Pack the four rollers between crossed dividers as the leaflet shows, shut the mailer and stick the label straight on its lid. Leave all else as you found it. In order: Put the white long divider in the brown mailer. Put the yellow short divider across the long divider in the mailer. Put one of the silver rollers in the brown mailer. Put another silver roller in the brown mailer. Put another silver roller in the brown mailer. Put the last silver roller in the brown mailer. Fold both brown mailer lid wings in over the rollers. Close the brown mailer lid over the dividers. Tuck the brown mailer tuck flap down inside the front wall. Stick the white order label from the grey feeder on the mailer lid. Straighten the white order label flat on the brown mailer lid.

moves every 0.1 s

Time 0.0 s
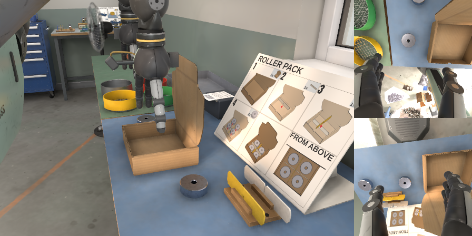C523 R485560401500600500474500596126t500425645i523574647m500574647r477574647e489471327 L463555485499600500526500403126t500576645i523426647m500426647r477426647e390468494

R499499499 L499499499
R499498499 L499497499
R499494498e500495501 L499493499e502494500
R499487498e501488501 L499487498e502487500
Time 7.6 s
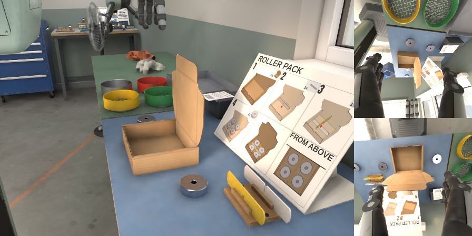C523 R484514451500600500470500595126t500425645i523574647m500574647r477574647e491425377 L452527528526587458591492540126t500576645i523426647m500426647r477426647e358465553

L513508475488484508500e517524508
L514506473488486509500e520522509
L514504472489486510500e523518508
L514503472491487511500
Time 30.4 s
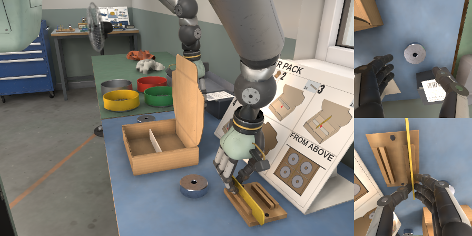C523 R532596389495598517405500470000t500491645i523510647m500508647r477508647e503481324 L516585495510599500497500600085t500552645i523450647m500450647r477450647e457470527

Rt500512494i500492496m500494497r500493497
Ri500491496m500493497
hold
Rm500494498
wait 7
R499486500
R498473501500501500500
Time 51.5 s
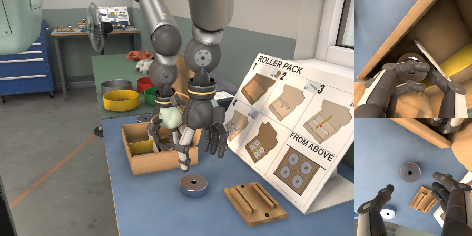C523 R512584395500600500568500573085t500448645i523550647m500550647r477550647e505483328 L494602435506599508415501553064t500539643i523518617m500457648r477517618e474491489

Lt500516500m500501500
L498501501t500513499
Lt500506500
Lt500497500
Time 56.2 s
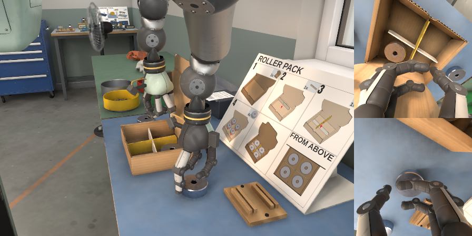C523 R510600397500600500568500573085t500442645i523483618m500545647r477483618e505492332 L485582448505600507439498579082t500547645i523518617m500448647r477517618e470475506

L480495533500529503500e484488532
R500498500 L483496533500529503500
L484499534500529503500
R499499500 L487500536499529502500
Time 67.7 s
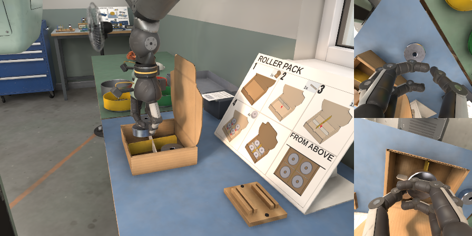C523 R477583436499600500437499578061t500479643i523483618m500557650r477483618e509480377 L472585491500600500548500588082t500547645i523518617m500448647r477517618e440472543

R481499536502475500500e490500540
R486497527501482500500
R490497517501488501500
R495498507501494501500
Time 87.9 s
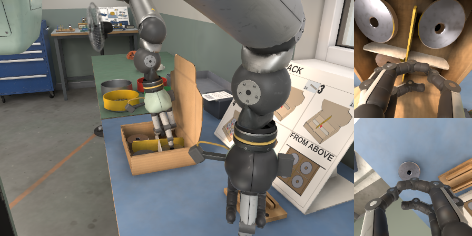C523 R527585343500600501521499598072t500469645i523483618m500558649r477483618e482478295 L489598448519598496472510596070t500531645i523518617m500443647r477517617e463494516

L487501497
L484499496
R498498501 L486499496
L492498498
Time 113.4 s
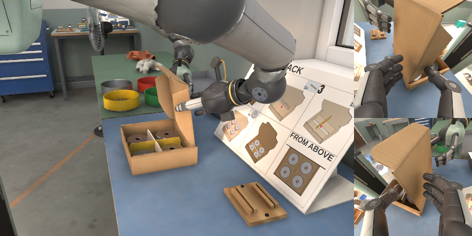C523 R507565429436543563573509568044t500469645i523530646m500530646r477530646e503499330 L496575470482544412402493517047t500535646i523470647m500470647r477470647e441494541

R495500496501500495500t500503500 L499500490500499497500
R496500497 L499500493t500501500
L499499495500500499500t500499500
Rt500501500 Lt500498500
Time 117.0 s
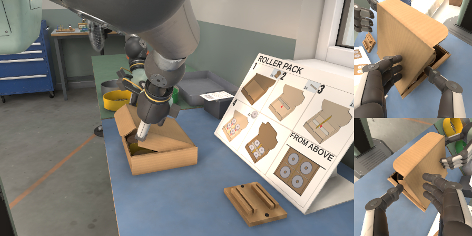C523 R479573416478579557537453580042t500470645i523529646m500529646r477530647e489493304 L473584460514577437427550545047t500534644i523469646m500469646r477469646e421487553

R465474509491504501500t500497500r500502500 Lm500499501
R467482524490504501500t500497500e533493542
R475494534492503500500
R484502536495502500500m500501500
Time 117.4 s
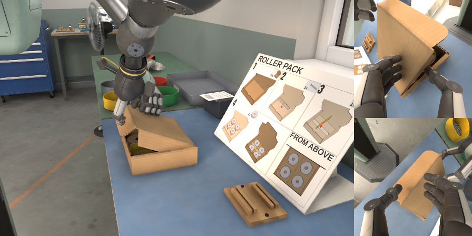C523 R466568427480586548542463583047t500467645i523531646m500531646r477532647e500491319 L473584460514577437426550545049t500534644i523468647m500468647r477468646e421487553

R490503527497502501500 Lt500500501r500500501
R494504516498501500500
R498510507 Lr500500501
R502515502
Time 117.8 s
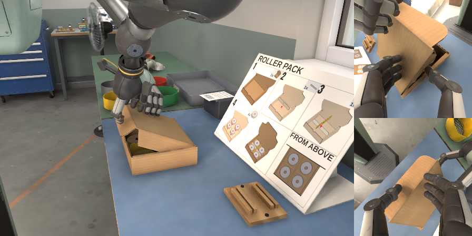C523 R465572434480587545543466584048t500467645i523531646m500532646r477532647e505494332 L473584460514577437427550545049t500534645i523468647m500468647r477468647e421487553

R504514500
R505512500501500499500 Lt500499500
R506510500
R507509501501501498500 L499497501t500498500
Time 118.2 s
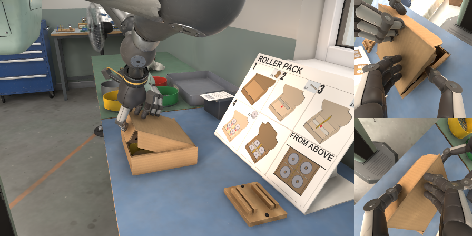C523 R467577435481587546543465583048t500466644i523531646m500532646r477532647e504497332 L473584460514577437427550545050t500535645i523468647m500468647r477468647e421487553

R507508501501500496500t500499501 L499491508
R507509501501500495500 L500486513502501499500t500497500
R505510501502500493500 L505485513509506497500t500498499r500500499
R503511499503500492500t500501500e497506498 L511486511517512496500
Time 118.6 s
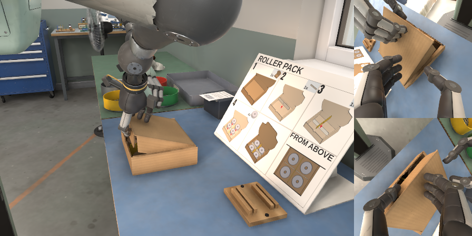C523 R468581435488587548540460583051t500464645i523531646m500532646r477532647e504500332 L474579466513582444431548554048t500533645i523468647m500468647r477468647e419483554

R501510498503500492500t500503500 L518487508522516496500t500501500
R500510498502500492500 L522488507524518496500t500501500e550467473
R498508499500499493500 L522488507525520497500
R497506499497498494500t500504499 L521488507524520498500
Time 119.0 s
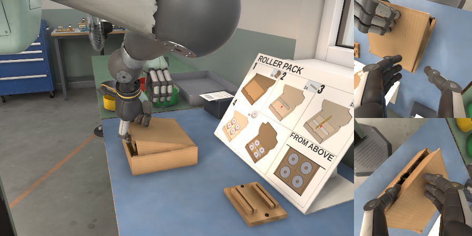C523 R468585435496587549536456582050t500464645i523531646m500532646r477532647e503503332 L483574470506596473453527584048t500534645i523468647m500468647r477468646e438469544

R496505500496498496500t500504499 L518490506521517500500
R495503500496499498500t500504499 L514492505517514501500
R496501500497499499500t500503499i500501500m500501500r500500501 L509494503511510501500
R497501500t500505499i500498500m500498500r500498500 L505496502507506501500
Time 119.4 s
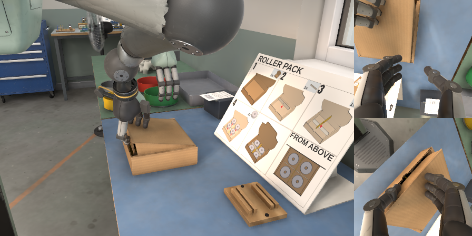C523 R467586435498589545534458584051t500465645i523533646m500533646r477534647e505503338 L489571473502600493470507595048t500534645i523468647m500468647r477468646e452461531

Rt500507499i500497500m500497500r500496500
hold
Rt500506499r500496499
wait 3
L499500501
hold
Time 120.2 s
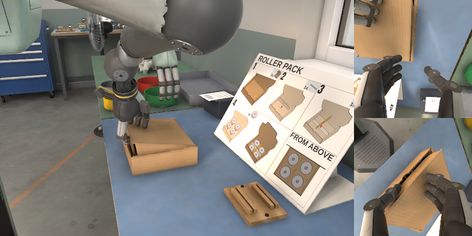C523 R467586435498589545534458584051t500465645i523533646m500533646r477533646e505503338 L489571473502600495471505596048t500534645i523468647m500468647r477468646e453460529

Rr500497500 L499500501
hold
hold
R492501497499507498500
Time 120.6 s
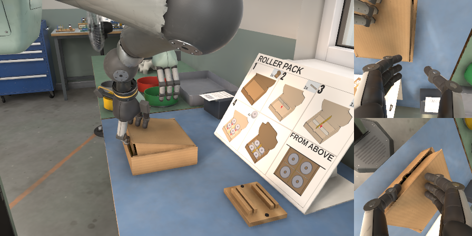C523 R467586434499589545535458584050t500465645i523533646m500533646r477533647e505503338 L489571473502600495471505596048t500534645i523468647m500468647r477468646e453460529

R486503494498513496500t500502500i500499500m500499500r500499500
R488506495499510495500t500498500i500501500m500501500r500501500
R493509498501503494500
R495511499502500493500t500496500
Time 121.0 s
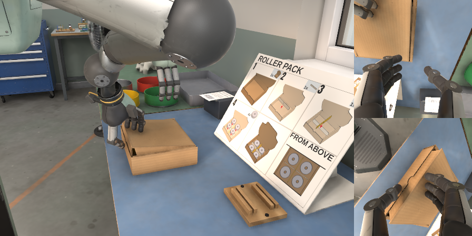C523 R463589433512589545541455579051t500466645i523534646m500534646r477534647e504508342 L489572474502600495471505596048t500534645i523468647m500468647r477468646e453460529

R496512499502500493500t500498500
R497512499502500493500
R498511499502500493500
R499508499502500495500
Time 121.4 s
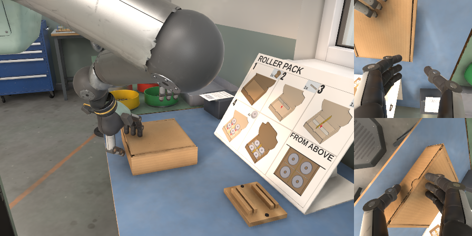C523 R463594433521586547536448577053t500465645i523535646m500535646r477535647e500515339 L489571473502600495471505596048t500534645i523468647m500468647r477468646e453460529

R499506499501499497500
R500504499
R500501499500500500500
hold
R499500500
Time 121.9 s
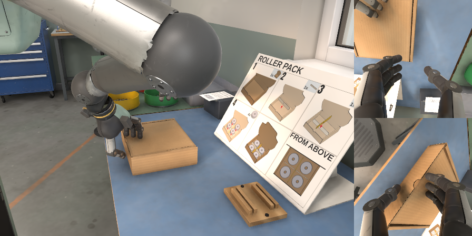C523 R463595433522585548535447577053t500465645i523534646m500535646r477535647e499516337 L489571474502600495471505596048t500534645i523468647m500468647r477468646e453460529

R499498499 L498498500t500502500i500498500m500498500r500498500
R499488496r500498500 L494490503t500505500i500495500m500495500r500495500
R498476494501500500500t500499500r500499500e504490497 L490480507t500508500i500491500m500491500r500492500e489486507
R497470501506500498500e502490490 L485472510t500511500i500489500m500489500r500490500e484480511
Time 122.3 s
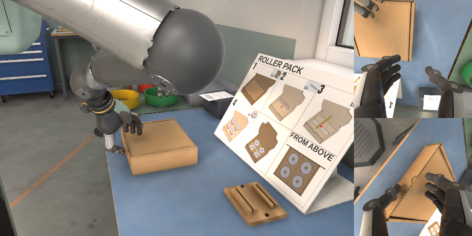C523 R463590431522585549535447577052t500465645i523534646m500534646r477534647e500514336 L487567475502600495471505596056t500537645i523464647m500464647r477464646e450457531

R497470511511500497500e492498477 L482468512t500512500i500489500m500489500r500489500
R505477521513501497500e485511474 L483467512t500513500i500489500m500489500r500488500
R517485529513501496500e487514486 L484467512t500513500i500488500m500489500r500488500
R526491535513501495500e496509502 L485470511t500513500i500488500m500488500r500488500
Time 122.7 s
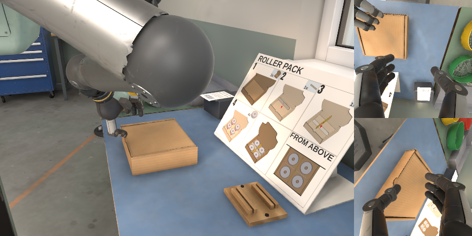C523 R465580440526574562533433566053t500464645i523534646m500534646r477534647e496517328 L480553480502600495471505596084t500551645i523450647m500450647r477450647e439449538

R530494540512500496500e503504513 L487474511t500512500i500488500m500488500r500488500
R530496541511500497500e506502518 L489479509t500513500i500489500m500488500r500489500
R530496541510500497500 L492484506t500512500i500489500m500489500r500489500
R530497539510500497500 L495490502t500510500i500489499m500489499r500490500
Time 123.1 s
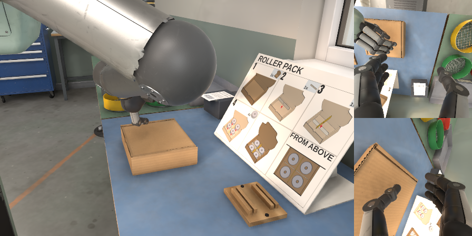C523 R479577458530562573530422555053t500464645i523534646m500534646r477534647e498518336 L476544485502600495471506596113t500566645i523435647m500435647r477435647e430444541

R531497539512501497500e502507521 L497496500t500507500i500491499m500491499r500492500
R531498539513500496500e501508522 Lt500506500r500494500
R530498539513500496500e500509523 Lt500505499m500498500r500497500
R529498538513500497500e499511525 L499500499500501500500
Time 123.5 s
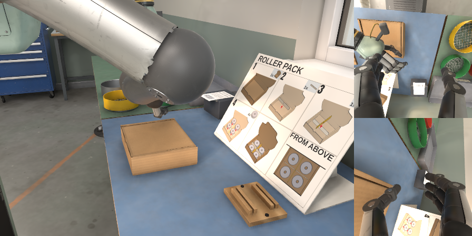C523 R493576476533546582526412539053t500464645i523534646m500534646r477534647e498521345 L475543485502600495471505596126t500574645i523426646m500426646r477426647e430444541

R530498539513500497500e498511527
R530498539513500496500e496512530 Lt500501500
R530498539513500496500e494512532
R527499535512500497500e493512531
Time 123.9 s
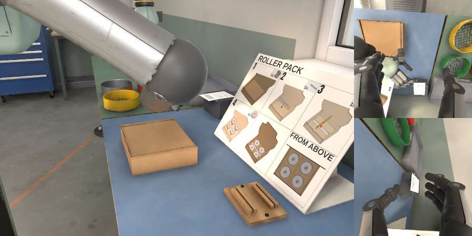C523 R506575493534528590521405522053t500464645i523534646m500534646r477534647e497526358 L475543485502600495472505596126t500576645i523426646m500426646r477426647e430444541

R524498531511500497500
R519498525508500498500
R513499517506500499500
R507499509504500499500
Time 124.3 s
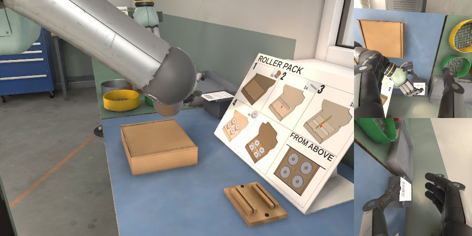C523 R515574505535516593519402509053t500464645i523534646m500534646r477534647e494531369 L475543485502600495472505596126t500576645i523426646m500426646r477426647e430444541

R502499502
hold
hold
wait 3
L499498498
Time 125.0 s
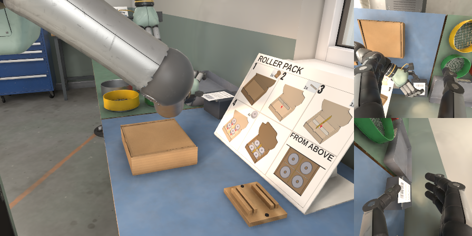C523 R516574506535514593518402508053t500464645i523534646m500534646r477534647e493531370 L475543485502600495472505596126t500576645i523426646m500426646r477426647e430444541

hold
hold
hold
R502509499t500503500i500497500m500497500r500497500
R505519500t500505500i500495500m500495500r500495500
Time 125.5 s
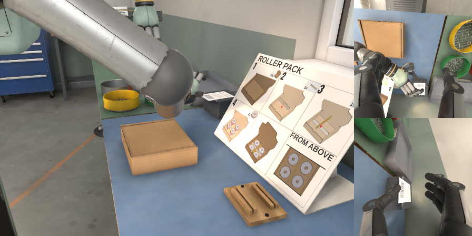C523 R517576506535514593518402508052t500464645i523534646m500534646r477534647e492532370 L475543485502600495472505596126t500576645i523426646m500426646r477426647e430444541

R507524502r500495500e490509515
R510523504500501500500t500505500i500495500m500495500r500495500e489508518
R512517507t500505500i500495500m500495500r500495500e490506519
R514509508t500505500i500495500m500495500r500495500
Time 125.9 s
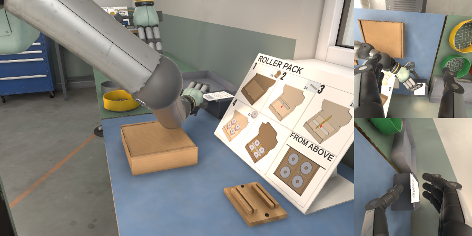C523 R521586508535514592518402508041t500470645i523528646m500528646r477528647e488535377 L475543485502600495472505596126t500576645i523426646m500426646r477426647e430443541

R513503507t500505500i500495500m500495500r500495500
R511500505t500505500i500496500m500495500r500495500
Rt500505500i500496500m500495500r500495500
R501499499t500505500i500496500m500495500r500495500
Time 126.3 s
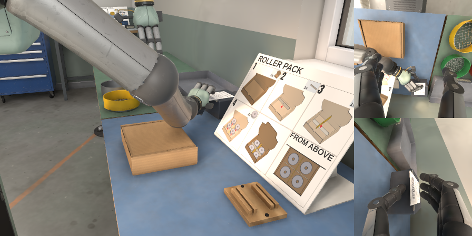C523 R526587511535514592519402508029t500475645i523523646m500522646r477522647e487535381 L475543485502600495472505596126t500576645i523426646m500426646r477426647e430443541

Rt500505500i500496500m500495500r500495500
Rt500505500i500496500m500495500r500495500
Rt500505500i500496500m500495500r500495500
Rt500505500i500496500m500495500r500495500
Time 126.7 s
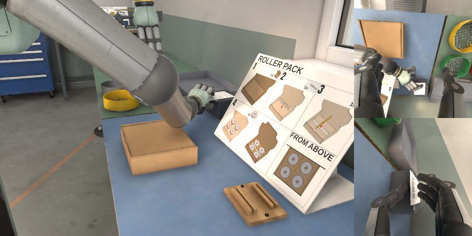C523 R526587511535514592519402508018t500481645i523518646m500516647r477516647e487535381 L475543485502600495472505596126t500576645i523426646m500426646r477426647e430443541

Rt500505500i500496500m500495500r500495500
Rt500505500i500496500m500495500r500495500
R499498499t500505500i500496500m500495500r500495500
Rt500505500i500496500m500495500r500495500
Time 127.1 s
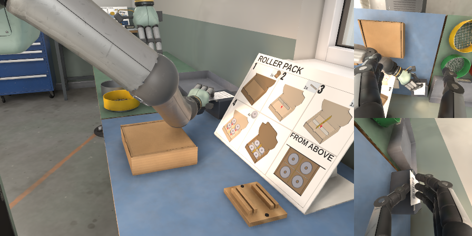C523 R526587511535514592519402508007t500486645i523513646m500510647r477510647e487535381 L475543485502600495472505596126t500576645i523426646m500426646r477426647e430443541

Rt500505500i500496500m500495500r500495500
Rt500505500i500495500m500495500r500495500
Rt500505500i500495500r500499499
R500499499t500501500i500495500m500499500
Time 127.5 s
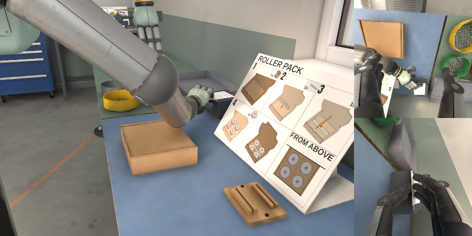C523 R526586511536514592518402508000t500490645i523508647m500506647r477508648e487535381 L475543485502600495472505596126t500576645i523426646m500426646r477426647e430443541

Rt500501499i500500499m500498499r500497499
Rt500504497i500500499m500496498r500494498
Rt500508497i500499499m500495498r500493498
R500499499t500509496i500498499m500495498r500493498
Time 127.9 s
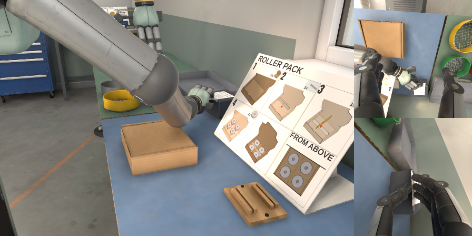C523 R526586511535514592518402508000t500491645i523507646m500506647r477507647e487535381 L475543485502600495472505596126t500576645i523426646m500426646r477426647e430443541

hold
Rm500494498
Rt500507497
Rm500494497
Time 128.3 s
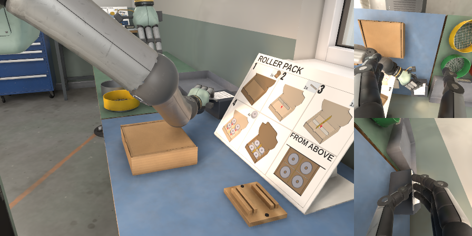C523 R526586511536514592518402508000t500492644i523505645m500506647r477507647e487535381 L475543485502600495472505596126t500576645i523426646m500426646r477426647e430443541

R497493498
R492481497
R486473493
R482468488i500499500m500492497r500499499e516487479
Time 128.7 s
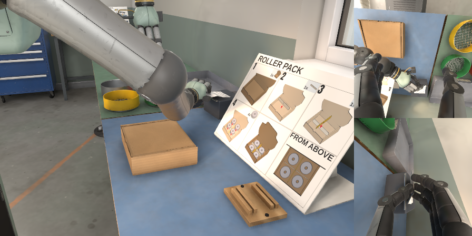C523 R522578510536515592518402509000t500493644i523505645m500507647r477502646e490533376 L475543485501600495472505596126t500576645i523426646m500426646r477426647e430443541

R478472479e514489474 L499499498
R474481469501501500500e508496467
R471490460501502501500e502501462
R470495455501502501500e498503461
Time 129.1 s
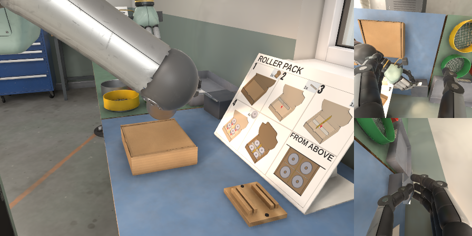C523 R511571495537515592520402508000t500493644i523504645m500506647r477503646e494530362 L475543485502600495472505596126t500576645i523426646m500426646r477426647e430444541

R470499453502502501500e495504461
R470500452502502501500
R470500453
R470500453501501501500
